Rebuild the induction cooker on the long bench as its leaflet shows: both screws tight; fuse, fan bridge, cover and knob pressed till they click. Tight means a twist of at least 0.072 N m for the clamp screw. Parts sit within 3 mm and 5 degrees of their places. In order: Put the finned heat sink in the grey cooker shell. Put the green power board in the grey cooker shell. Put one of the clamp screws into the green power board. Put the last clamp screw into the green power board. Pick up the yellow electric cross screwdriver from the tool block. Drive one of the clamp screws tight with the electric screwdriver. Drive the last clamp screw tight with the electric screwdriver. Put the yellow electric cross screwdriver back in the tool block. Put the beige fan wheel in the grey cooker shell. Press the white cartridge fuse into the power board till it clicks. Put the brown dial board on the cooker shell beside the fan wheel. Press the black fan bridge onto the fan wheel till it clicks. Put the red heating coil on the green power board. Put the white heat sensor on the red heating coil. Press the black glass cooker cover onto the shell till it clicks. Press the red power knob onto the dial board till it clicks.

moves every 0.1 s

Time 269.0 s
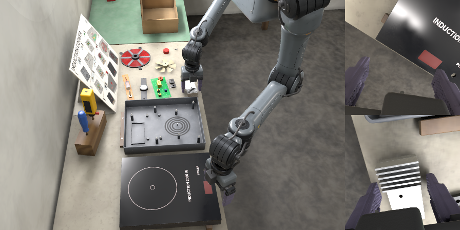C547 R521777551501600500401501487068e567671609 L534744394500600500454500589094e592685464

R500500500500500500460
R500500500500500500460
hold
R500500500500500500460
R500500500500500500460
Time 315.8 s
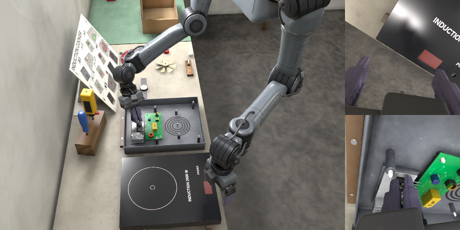C547 R462772495522592466583500555008e519682548 L534744394500600500454500589094e592685464

R499501500
hold
hold
R500500500500500500508
hold
hold
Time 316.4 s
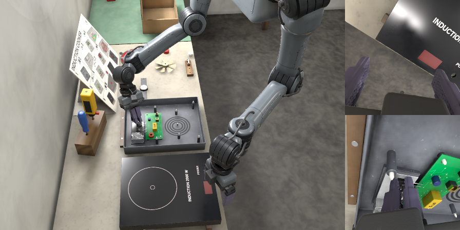C547 R462772495522592466583500555008e519682548 L534744394500600500454500589094e592685464

hold
hold
hold
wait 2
R500497500 L500498500
R500491500e499491501 L500491500e500491500
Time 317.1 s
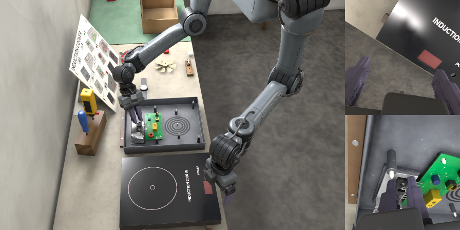C547 R462771495522592466583500555016e519682548 L534743394500600500454500589094e592685464

R500484499e497482501 L500484500e500483500
R499481500e498479501 L500481500e500479500
R500485500e499484500 L500485500e500484500
R501492500e500491500 L500492500e500491500
L500498500
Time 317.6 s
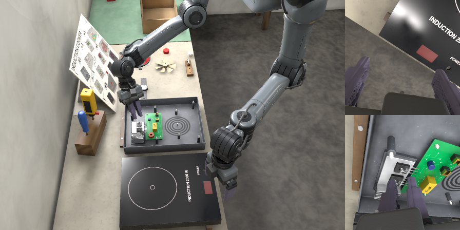C547 R462764495522592466583500555016e518674548 L534735394500600500454500589094e592677464

hold
R500500500
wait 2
Re496500503
Re491499508
Re487498510
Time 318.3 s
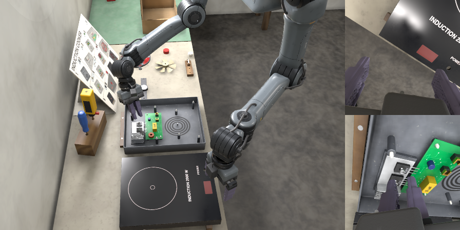C547 R461764495522592466583500555016e517674550 L534735394500600500454500589094e592677464

R500499501e487498510
R500491500e495500506
R500482500
R500466498
R499455498500499500500
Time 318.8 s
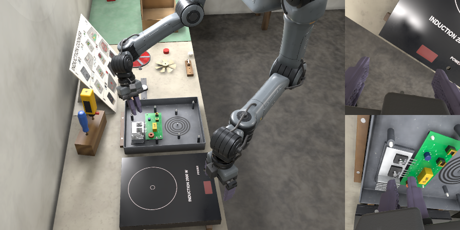C547 R461755495522592466583501555016e517674551 L534736394500600500454500589094e592677464

R499468499e503498487
R500489500e493498500
R499496500501499499540e490498504
R495483494501497500540e494495487
R489469486502494502540e493490471
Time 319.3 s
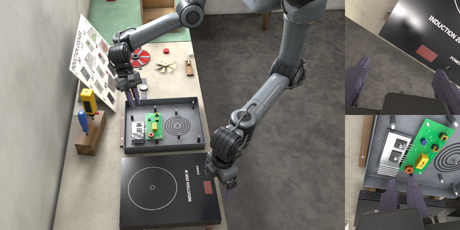C547 R460744494522592468582500557016e516673546 L534736394500600500454500589094e592677464

R482470477504489503540e485485471
R475477471506485504540e473482480
R469480470506482506534e460477488
R464480473506481508500e453471491
R460479484507479509500
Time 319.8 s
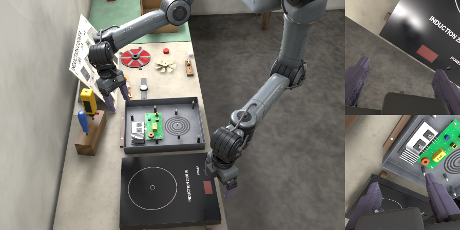C547 R446731479520597483562501578066e499661536 L534735394500600500454500589094e592677464

R457478495506477510500
R456478509505478510500
R457478519504479510500
R459481527503480509500
R463485529502482509500
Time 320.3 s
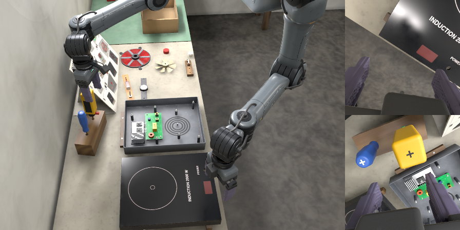C547 R422719485505600498525500597066e481646538 L534735394500600500454500589094e592677464

R476497520501489506500
R491508508501495502500
R498508501
hold
hold
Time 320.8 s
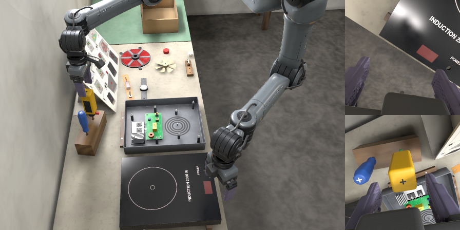C547 R415720491500600500514500599066e478645541 L534735394500600500454500589094e592677464

hold
hold
hold
R500506500
R500514499
R501524499
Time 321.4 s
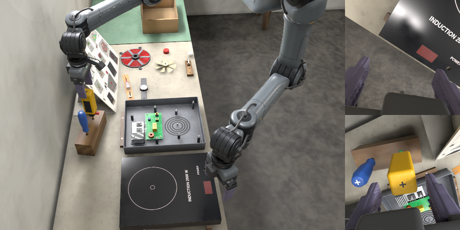C547 R416723491500600500514500599066e478644541 L534735394500600500454500589094e592677464

R501530499
R501531500
R500528500499501501500
R499520499
R499512500
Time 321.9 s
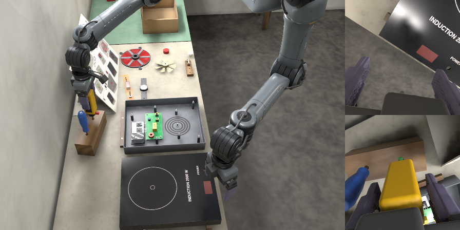C547 R416738491500600500515500599066e478642537 L534735394500600500454500589094e592677464

R499505500
R500502500
hold
R500500499500500500460
R500500500500500500460
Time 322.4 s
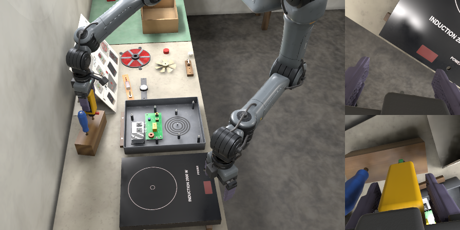C547 R416739491500600499515501599066e478642536 L534735394500600500454500589094e592677464

R500500500500500500460
hold
R500500500500500500460
R500500500500500500460
R500500500500500500490
R500500500500500500490
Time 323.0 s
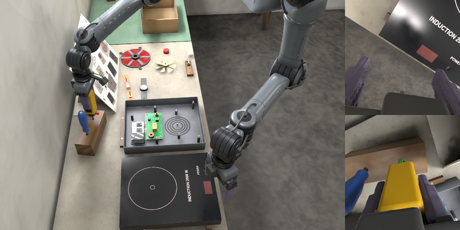C547 R416739491500600500515500599046e478642536 L534735394500600500454500589094e592677464

R500500500500500500490
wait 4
R500491499e498500504 L495503508500501501460
R500481499 L489506517499503503460
R499467499 L482510530499506505460
R501458500 L475512540499507506500
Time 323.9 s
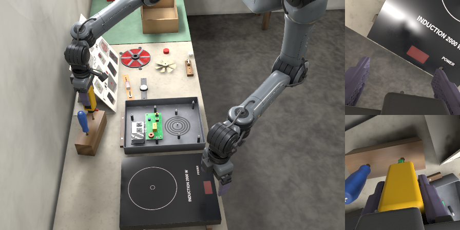C547 R416732490499600501515500599046e478643539 L530738401496600499458499591085e594676467

R506459499499503499500 L472514545499507507460
R513469498500508499500 L472515545499508508460
R528489496500515500500 L473515545499508508460
R539505495500521500500 L472514545499508508460
R546513495500524499500 L473514546499508508472
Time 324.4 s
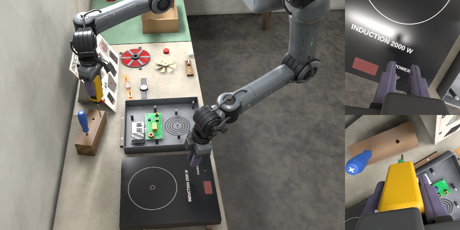C547 R428721489499600500535500594046e488655542 L514746426482598498472497596013e603674468

R545513494500524500500 L472514546499509508500
R545513494500524500500 L472514546499508508500
R545513494500524499500 L472514546499508508500e494502496
R544513494500524499500 L472514546499508507500e489503499
R541512494500522500500 L471513546498508507500e485503502
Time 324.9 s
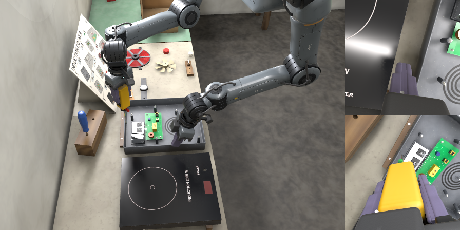C547 R453728486500600500574500568046e512670541 L499754452469595500488496599000e601675464

R533509495500517500500 L471513546498508508500e483503504
R522506497500511500500 L472514546499508508500
R509503499500505500500 L472514546499508508500
R502500500 L472513546499508507500
L473512544499508507500
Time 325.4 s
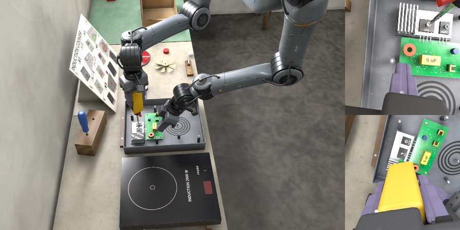C547 R463731485500600500585500553046e521673544 L483762477456590503504498600000e590676468

R500499499500500500500 L476512539499507506500e475503498
L486512525500505504500e481503494
L495512508e490501497
L501510501e495500499
L501507500500500500500
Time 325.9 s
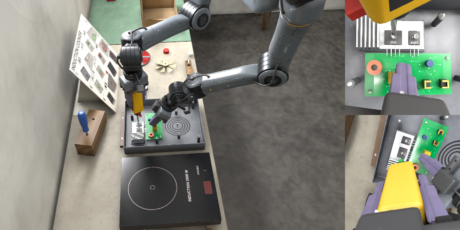C547 R463731484500600500585500553046e521674544 L477768489450587506511500599000e580677467

L501505500
R499499501
hold
hold
R500500500
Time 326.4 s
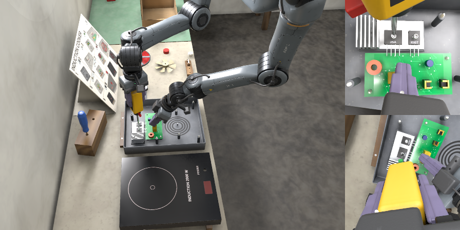C547 R463731485500600500585500553046e521674544 L477768489450586505511500599000e581677467

R500502500
R500505501
R500506501
R500505500499500500500
R500505501
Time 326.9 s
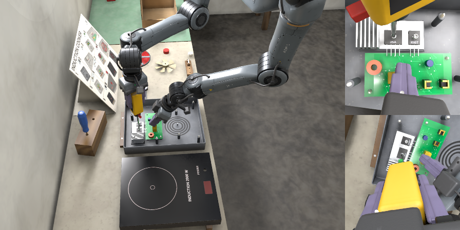C547 R463733484501600500585500553046e520673545 L477768489450586505511500599000e581677467

hold
R501504501
R501503501
hold
hold
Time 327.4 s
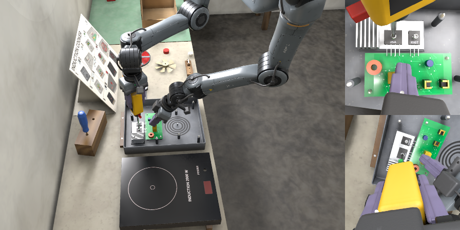C547 R463733485501600500585500553046e520673545 L477768489450586505511500599000e581677467

hold
hold
R500504501
hold
hold
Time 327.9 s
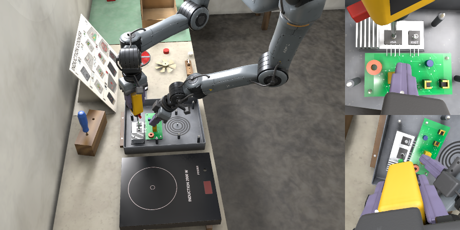C547 R463734484501600500585499553046e519673545 L477768489450586505511500599000e581677467

hold
R501503501
hold
hold
hold
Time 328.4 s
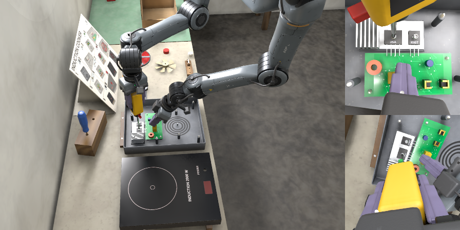C547 R463734485500600500585500553046e519674545 L477768489450586505511500599000e581677467

R500504500
hold
hold
R501503501
hold
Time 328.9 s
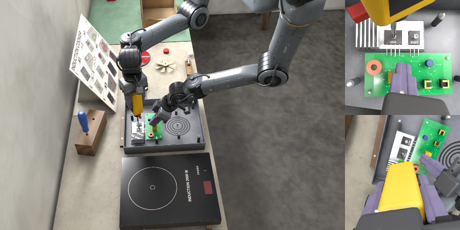C547 R463734484501600500585500553046e519673545 L477768489450586505511500599000e581677467

R501504501
hold
hold
hold
hold
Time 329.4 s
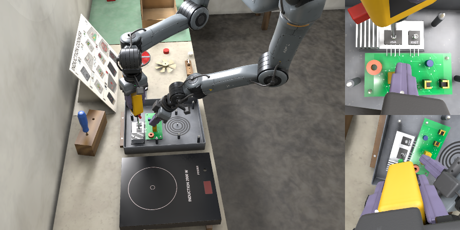C547 R463734484501600500585500553046e519673545 L477768489450586505511500599000e581677467

hold
hold
R500504501
hold
hold
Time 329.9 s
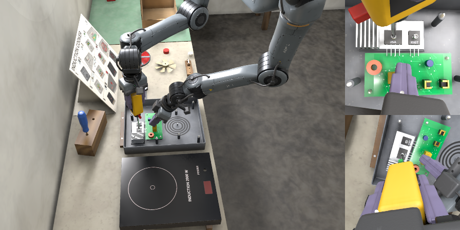C547 R463734484501600500585499553046e519673545 L477768489450586505511500599000e581677467

hold
R501504501
hold
hold
hold
